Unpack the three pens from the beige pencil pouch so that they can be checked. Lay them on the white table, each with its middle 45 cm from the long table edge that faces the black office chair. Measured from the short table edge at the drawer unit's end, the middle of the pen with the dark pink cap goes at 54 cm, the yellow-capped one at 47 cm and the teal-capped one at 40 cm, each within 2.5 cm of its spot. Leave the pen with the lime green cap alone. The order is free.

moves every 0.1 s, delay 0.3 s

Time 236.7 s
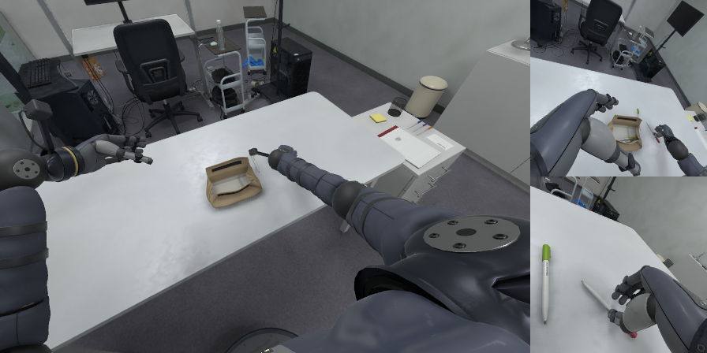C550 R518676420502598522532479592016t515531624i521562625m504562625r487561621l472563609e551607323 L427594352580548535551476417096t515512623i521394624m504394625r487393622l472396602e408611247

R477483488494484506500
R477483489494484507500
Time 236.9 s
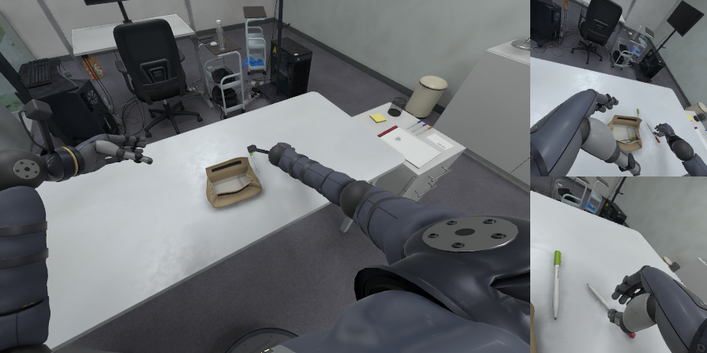C550 R514672418497598519526483595016t515531624i521562625m504562625r487562621l472564609e556607323 L427594352580548535551476417096t515512623i521394624m504394625r487393622l472396602e408611247

R477484489494484507500
R477483489494484507500
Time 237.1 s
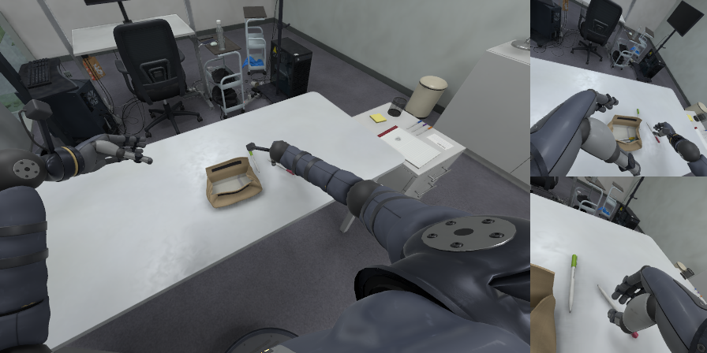C550 R509668415491599514515488598016t515531624i521562625m504562625r487563621l472564609e560606323 L427594352580548535551476417096t515512623i521394624m504394625r487393622l472396602e408611247

R477484489494485506500
R476485489494485507500
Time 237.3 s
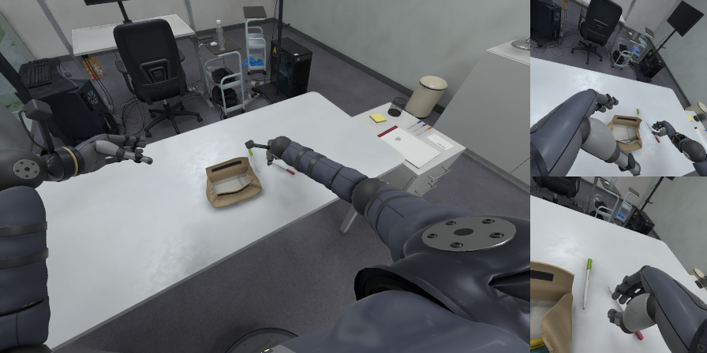C550 R504665413485598508504492600016t515531624i521562625m504562625r487563621l472564609e562605323 L427594352580548535551476417096t515512623i521394624m504394625r487393622l472396602e408611247

R476486489494484507500
R476489489494484507500
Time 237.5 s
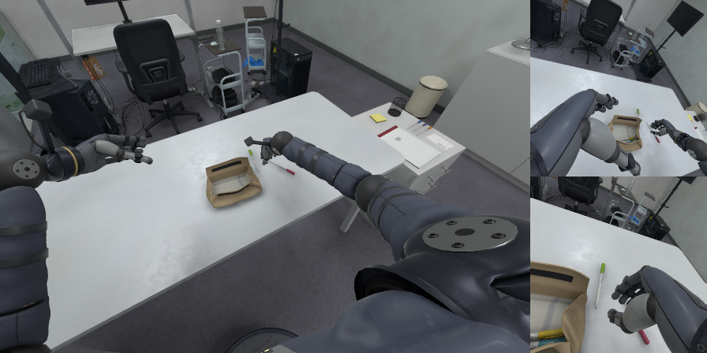C550 R499661410479598502492496600016t515531624i521562625m504562625r487563621l472564609e564603324 L427594352580548535551476417096t515512623i521394624m504394625r487393622l472396602e408611247

R475493488494485506500
R475496488494485506500
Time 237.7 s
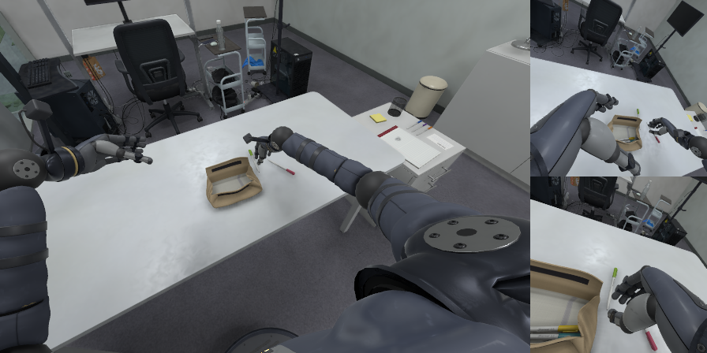C550 R493658407475597495481500598016t515531624i521562625m504562625r487563621l472564609e564602326 L427594352580548535551476417096t515512623i521394624m504394625r487393622l472396602e408611247

R477498489494486506500e487495506
R483499492496490504500
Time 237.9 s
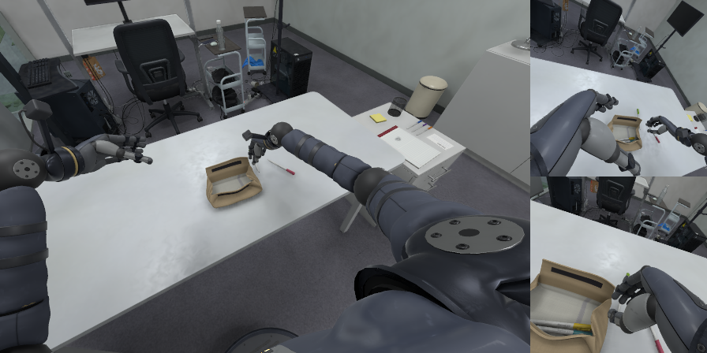C550 R488656405471595487469503595016t515531624i521562625m504562625r487563621l472564609e563601327 L427594352580548535551476417096t515512623i521394624m504394625r487393622l472396602e408611247

R490499495498494503500
R495499497499497502500
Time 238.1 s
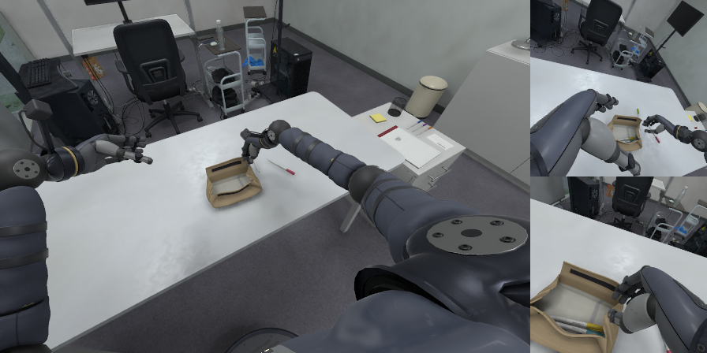C550 R483655402469593480459506591016t515531624i521562625m504562625r487563621l472564609e560600328 L427594352580548535551476417096t515512623i521394624m504394625r487393622l472396602e408611247

hold
hold
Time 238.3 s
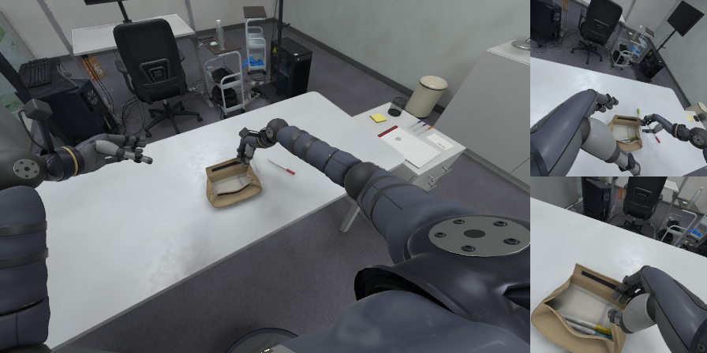C550 R480655400468592476453507588016t515531624i521562625m504562625r487563621l472564609e558599329 L427594352580548535551476417096t515512623i521394624m504394625r487393622l472396602e408611247

hold
R497505496502500498500
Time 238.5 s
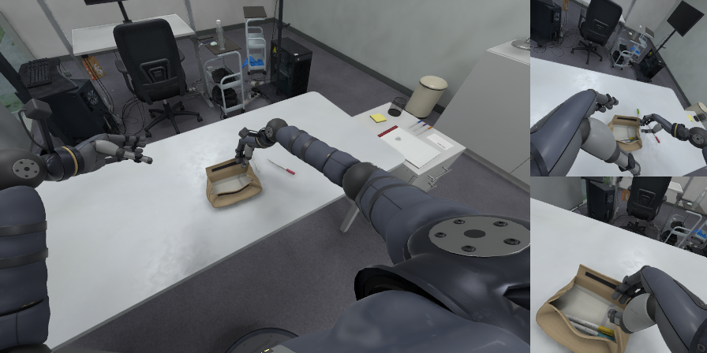C550 R479655400467591475451507587016t515531624i521562625m504562625r487563621l472564609e557599330 L427594352580548535551476417096t515512623i521394624m504394625r487393622l472396602e408611247

R493511491504501495500
R488520484508501491500
R484527480511501489500
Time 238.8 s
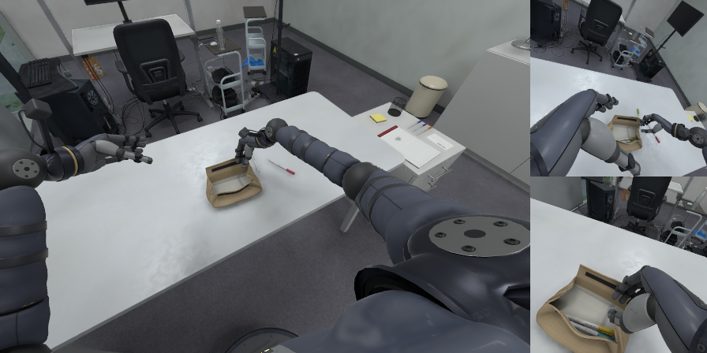C550 R479655400467591475451507587016t515531624i521562625m504562625r487563621l472564609e557599330 L427594352580548535551476417096t515512623i521394624m504394625r487393622l472396602e408611247

R484532480512501488500
R486534483512501487500
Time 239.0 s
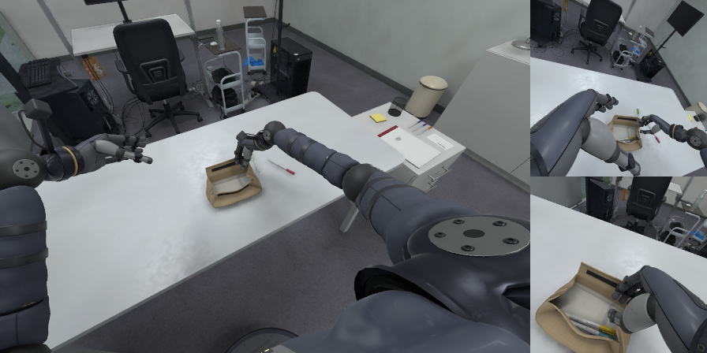C550 R477657398470593477452506587016t515531624i521562625m504562625r487563621l472564609e557600329 L427594352580548535551476417096t515512623i521394624m504394625r487393622l472396602e408611247

R492532489511501489500
R496528494508500492500
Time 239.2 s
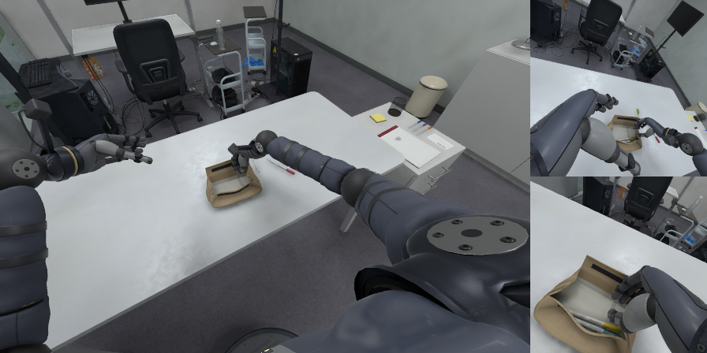C550 R474663394478596485453503588016t515531624i521562625m504562625r487563621l472564609e555602327 L427594352580548535551476417096t515512623i521394624m504394625r487393622l472396602e408611247

R500520498504500495500
R500511500502500498500
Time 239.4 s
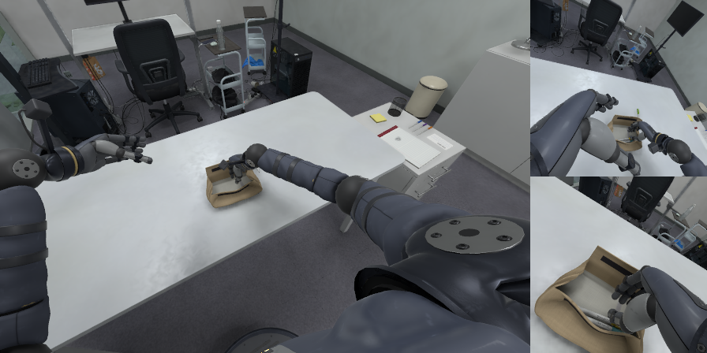C550 R472670391487599494454500589016t515531624i521562625m504562625r487563621l472564609e552606324 L427594352580548535551476417096t515512623i521394624m504394625r487393622l472396602e408611247

R499505502
R498504503
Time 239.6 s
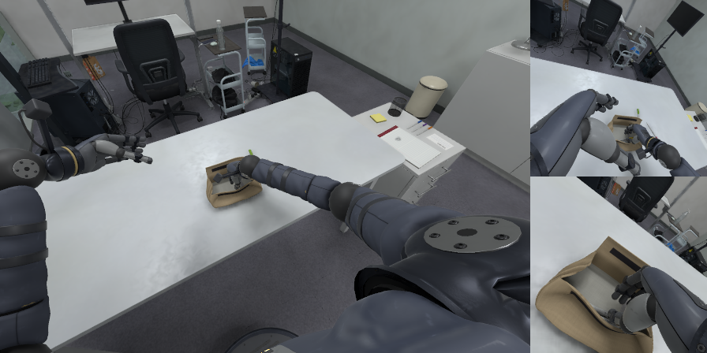C550 R471675390492600499454497589016t515531624i521562625m504562625r487563621l472564609e549608322 L427594352580548535551476417096t515512623i521394624m504394625r487393622l472396602e408611247

R498503504499500499500t500500501
R498503504498500499500
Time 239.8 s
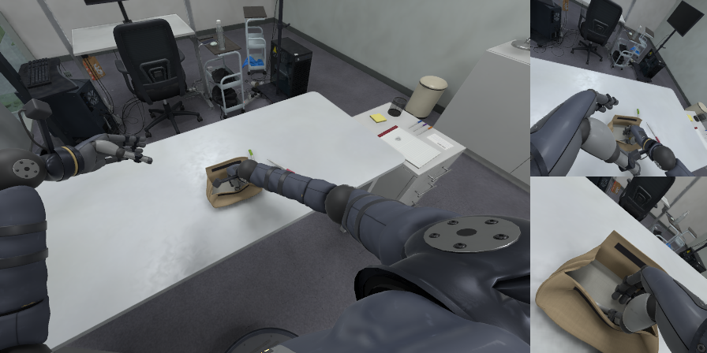C550 R471679390495600501454497589016t515531624i521562625m504562625r487563621l472564609e547609321 L427594352580548535551476417096t515512623i521394624m504394625r487393622l472396602e408611247

R500504501498500499500
R502506497497500499500
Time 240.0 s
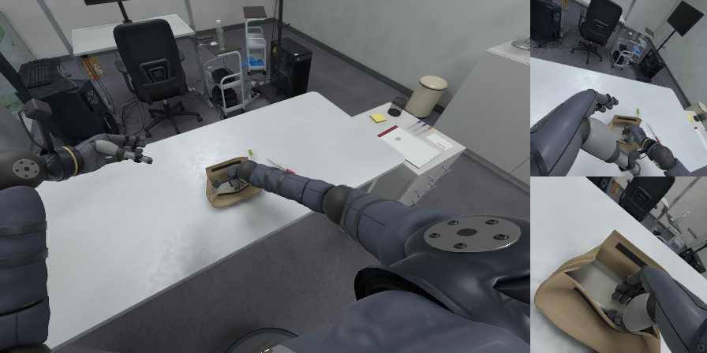C550 R470680390495600502454496589016t515531624i521562625m504562625r487563621l472564609e546609322 L427594352580548535551476417096t515512623i521394624m504394625r487393622l472396602e408611247

R503506497497500498500
R502505499497500498500
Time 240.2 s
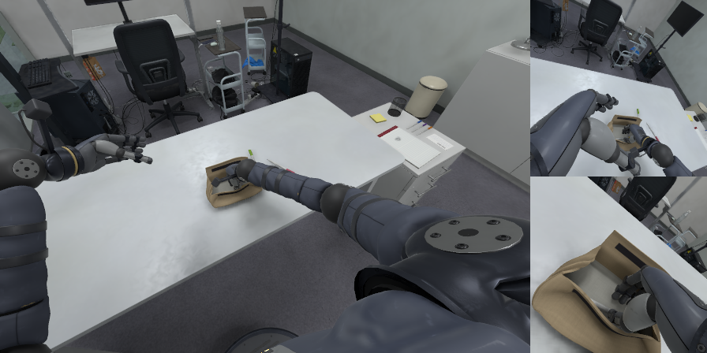C550 R470680391496600501454497589016t515531624i521562625m504562625r487563621l472564609e544608323 L427594352580548535551476417096t515512623i521394624m504394625r487393622l472396602e408611247

hold
hold
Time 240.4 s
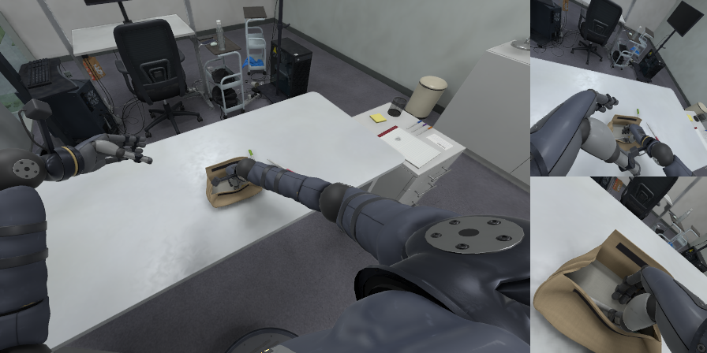C550 R470680391496600499454499589016t515532625i521562625m504562625r487563621l472564609e544608323 L427594352580548535551476417096t515512623i521394624m504394625r487393622l472396602e408611247

Rt500500499
hold
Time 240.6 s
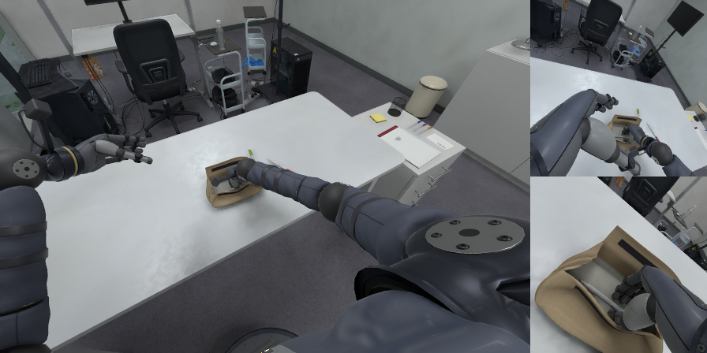C550 R470681390498600496454502589016t515531625i521562625m504562625r487563621l472564609e543608323 L427594352580548535551476417096t515512623i521394624m504394625r487393622l472396602e408611247

Rt500506500i500496500m500497501r500496500l500497500
R500502500t500504500i500495500m500496500l500496500
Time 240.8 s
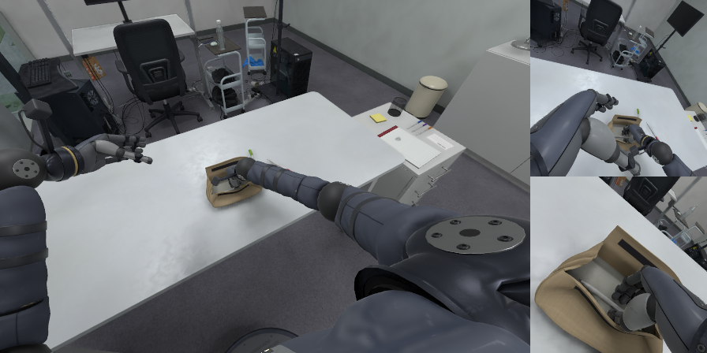C550 R471681390498600496454502589016t515531624i521562625m504562625r487563621l472564609e543608323 L427594352580548535551476417096t515512623i521394624m504394625r487393622l472396602e408611247

R500503501t500504500i500495500m500495500r500496500l500496500
Rt500505500i500495500m500495500r500496500l500496500
Rt499500500i500501500m500496500r500496500l500496500
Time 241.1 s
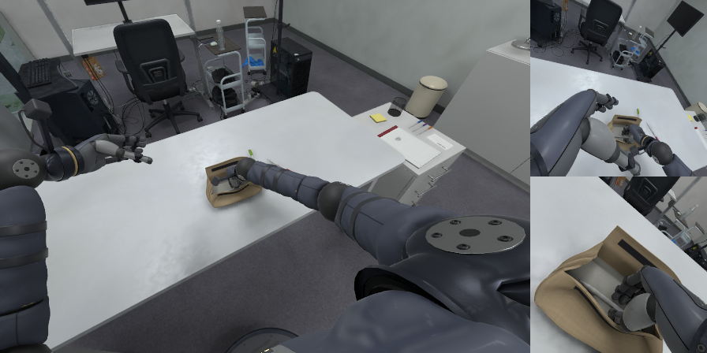C550 R470681390498600496454502589012t515534624i521560625m504560625r487561621l472563609e543608323 L427594352580548535551476417096t515512623i521394624m504394625r487393622l472396602e408611247

Rt500500499m500495500r500495500l500496500
R500503500t500500499i500501499m500497500r500495500l500496500
